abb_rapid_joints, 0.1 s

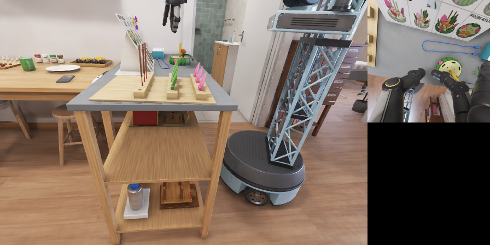R joints -37 34 -26 108 16 40 57, 679 173 1071, 6 -6 -100, 60 -80 8, 13, tips 0 -20 175, 30 121 160, 0 16 178, -30 122 159. Torso joints 625. Base. Camera 262 1193 1072, 27 -83 -48, -94 -33 5
MoveAbsJ [-37.4,34.0,-26.0,107.7,16.1,39.7,56.5], vmax, fine, tool0;
g_MoveTo 12.8;
Set_thumb [0.0,-20.0,175.5];
Set_index [30.3,121.1,160.3];
Set_middle [0.0,16.1,177.7];
Set_ring [-30.3,122.0,159.5];
Set_torso [625.1];
Set_base [0.0,0.0,0.0];

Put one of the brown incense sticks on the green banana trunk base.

MoveAbsJ [-42.1,34.3,-24.7,105.3,14.4,41.5,58.5], vmax, fine, tool0;
g_MoveTo 14.8;
Set_thumb [0.0,-20.0,176.3];
Set_index [30.3,124.7,157.1];
Set_middle [0.0,17.5,178.2];
Set_ring [-30.3,125.1,156.6];
Set_base [0.1,0.0,0.0];
